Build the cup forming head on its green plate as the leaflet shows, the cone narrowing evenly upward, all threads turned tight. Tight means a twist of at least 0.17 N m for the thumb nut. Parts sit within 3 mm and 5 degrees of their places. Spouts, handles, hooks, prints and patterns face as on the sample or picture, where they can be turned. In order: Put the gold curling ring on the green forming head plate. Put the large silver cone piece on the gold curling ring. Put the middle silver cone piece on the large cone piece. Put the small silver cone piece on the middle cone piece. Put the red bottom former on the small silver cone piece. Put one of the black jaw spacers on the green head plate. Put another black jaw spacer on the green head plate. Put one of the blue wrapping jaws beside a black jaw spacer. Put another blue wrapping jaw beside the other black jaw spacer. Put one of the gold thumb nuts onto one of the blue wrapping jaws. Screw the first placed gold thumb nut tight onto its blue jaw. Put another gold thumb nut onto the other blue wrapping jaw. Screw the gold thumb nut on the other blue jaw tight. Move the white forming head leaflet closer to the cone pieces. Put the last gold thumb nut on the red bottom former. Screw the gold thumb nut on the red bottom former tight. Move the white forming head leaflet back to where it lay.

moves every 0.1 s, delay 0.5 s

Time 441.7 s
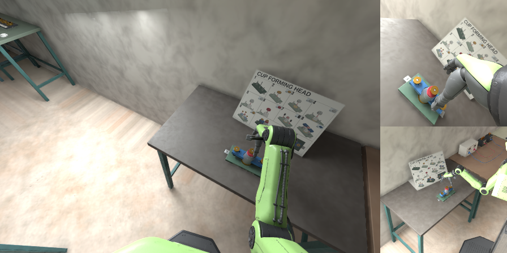C552 R570654347500600500527500596096t515488623i523602625m506600626r490541566e551633257

R500472500t500510500i500494499m500489500
R500463500t500508499i500493499m500488500
R500458501t500512500i500490500m500488500
R500460501t500512500i500490500m500488500
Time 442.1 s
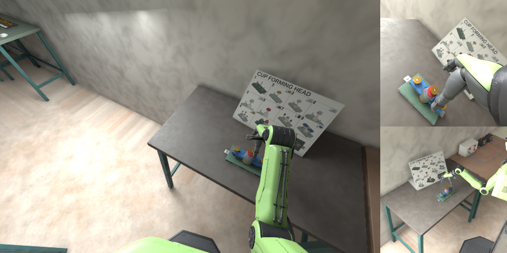C552 R570653347500600500527500596089t515496625i524598627m506601626r490541566e551633258

R500467500t500510500i500489500m500489500
R500477500t500502500i500496500m500495500
R500488500t500502500i500495500m500496500
Rt500502499m500498499
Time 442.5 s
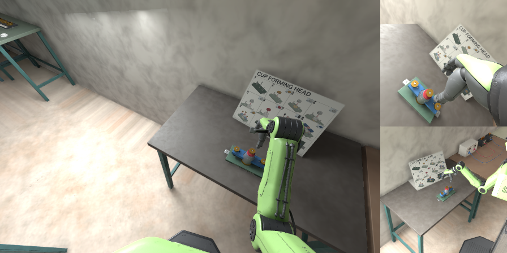C552 R570640348500600500527500596061t515510624i524586626m506585625r490541566e553630263

R499499500t501513498i499492499m500493498r500500498
Rt500502500i500497500m500498500r500499500
Rt500498501i500500499m500502501r500500501
R500496500i500502500e500496500
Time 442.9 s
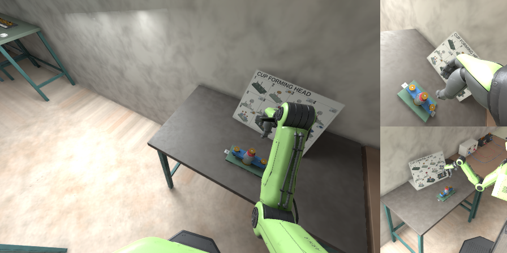C552 R571629348500600500527500596044t515517625i524578626m506575625r490541566e554627269

R500490500t500497500e500489500
R500481500e500481500
R500475500e501477501
R500472500e501475503
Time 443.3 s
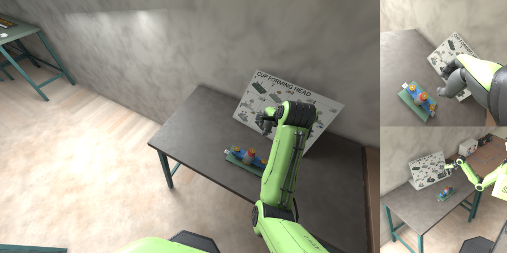C552 R570629348500600500527500596035t515522624i524573625m506572625r490540565e554627269

R500474500e501476502
R500476500e500477501
R500478500e500478500
R500479500e500479499
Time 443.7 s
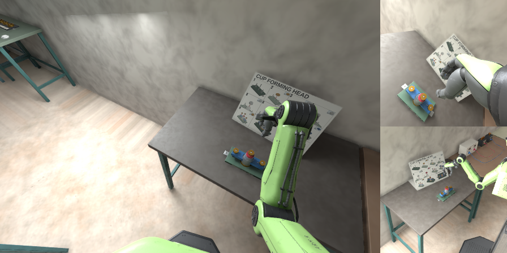C552 R570629348500600500527500596039t515520624i523574625m506574625r490541566e554627269

R500479500e500479499
R500482500e500479498
R500488500e499483496
hold
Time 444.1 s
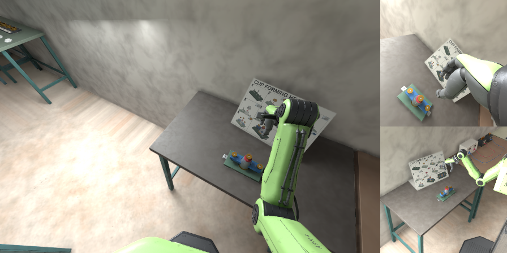C552 R570627348500600500527500596040t515519624i523574625m506574625r490541566e554626270

hold
R500500500
hold
hold
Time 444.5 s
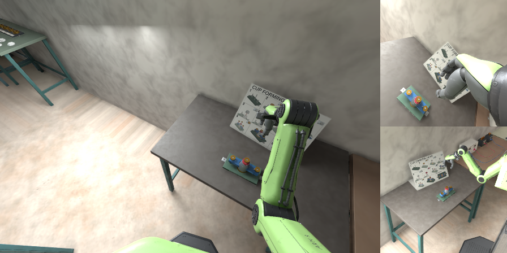C552 R570629348500600500527500596040t515519624i523574625m506574625r490541566e554627269

B502500500
B509500498
B520500494
B533500488
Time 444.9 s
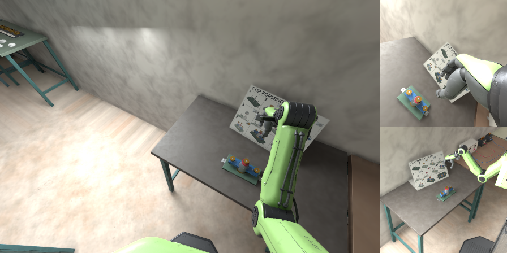C552 R570630347500600500527500596040t515519624i523574625m506574625r490541566e554627269

B544499484
B553499481
B560499480
B565499479
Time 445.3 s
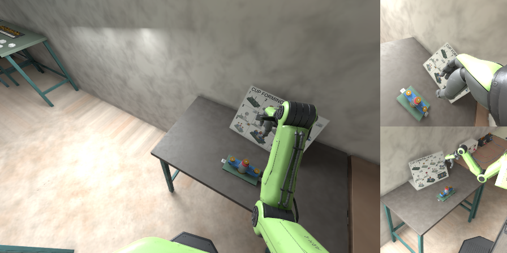C551 R571629348500600500527500596040t515519624i523574625m506574625r490541566e555627270

R500500500 B568498477
B569498477
B567498479
B563499482
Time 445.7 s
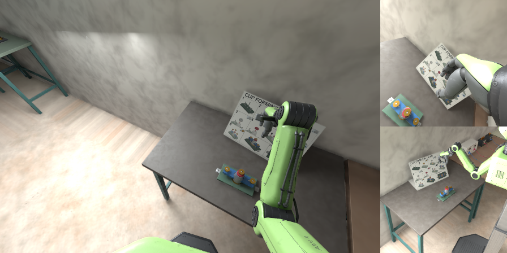C551 R570629348500600500527500596040t515519624i523574625m506574625r490541566e554627269

B557499483
B549499485
B539499487
B527500492
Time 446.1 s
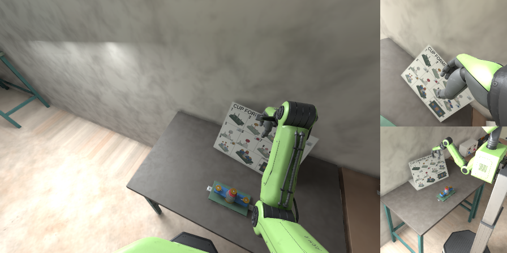C552 R570630347500600500527500596040t515519624i523574625m506574625r490541566e554627268

B514500497
hold
hold
hold
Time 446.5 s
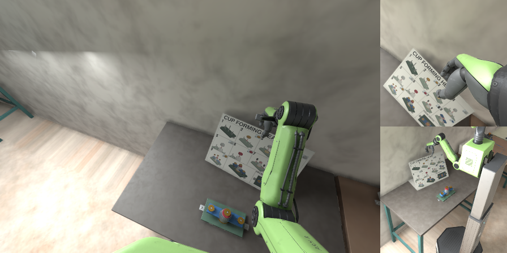C552 R570630347500600499527500596040t515519624i523574625m506574625r490541566e554627268

hold
hold
R503505506498501501500
R506508509496503502500
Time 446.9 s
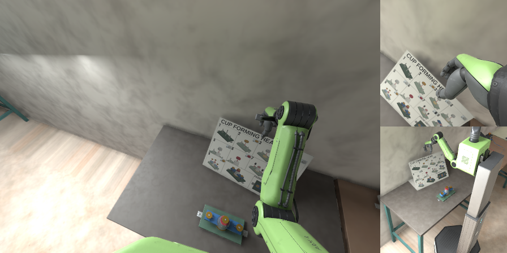C552 R570629347500600500527500596040t515519624i523574625m506574625r490541566e554627269

R510514513493505504500
R514519518490507505500
R517523520488509506500
R519524519487511506500
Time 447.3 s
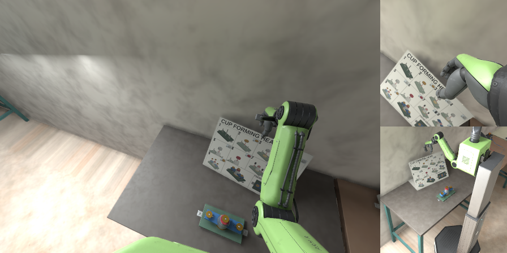C552 R571630348500600499527501596040t515519624i523574625m506574625r490541566e554627269

R518522514488511505500
R516517509490509504500
R512512505493507503500
R508508503495505502500
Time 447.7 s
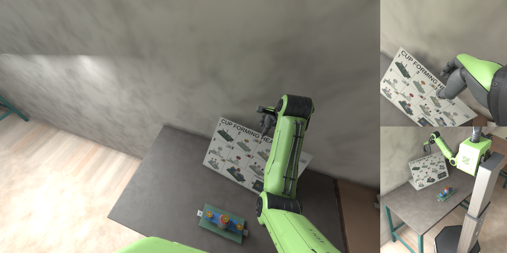C552 R576637354492599486536516592040t515519624i523574625m506574625r490541566e558621276

R504504501
hold
hold
hold
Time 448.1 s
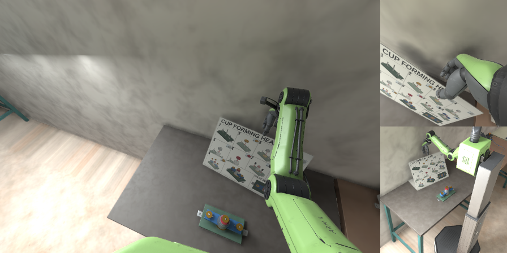C552 R581644358484595473545531584040t515519624i523574625m506574625r490541566e562615282

hold
hold
hold
hold
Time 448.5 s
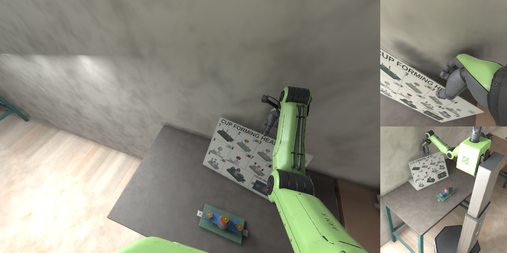C552 R583646359482594471547534581040t515519624i523574625m506574625r490541566e563612284

R497506497500501500500t500505500i500496500m500495500
R494513495500501501500
R492519492t500505500i500496500m500495500
R493520492t500505499m500498499r500500499
R494520492t501514497i500493499m500493498r500500497
R495516494t500503500i500498500m500498500r501500500
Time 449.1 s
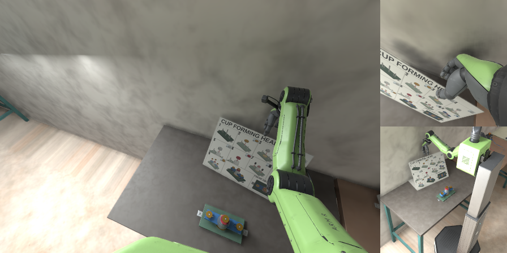C552 R582647358482594471548534581038t515520624i523573625m506573625r490541566e563613284

R497509497t501509498i500495499m500495499r500500499
R499503499500500500500t499492502i500503501m500503501r500500502
hold
hold
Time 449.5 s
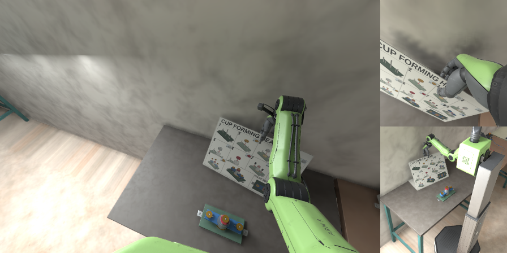C552 R580655355480594471548535581023t515529623i523568625m506567625r490541565e561617280

Rt500504500i500495500m500496500
hold
Rt500506500i500494500m500495500
Rt500504500i500494500m500496500
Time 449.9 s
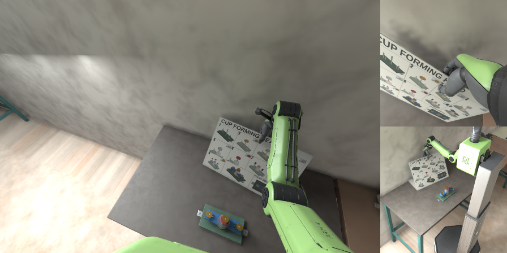C552 R579657354480594471547535581024t515528624i523567625m506567625r490541566e561619278

Rt500504500i500499500m500495500
Rt500504500m500495500
Rt500504500m500495500
Rt500504500m500501500
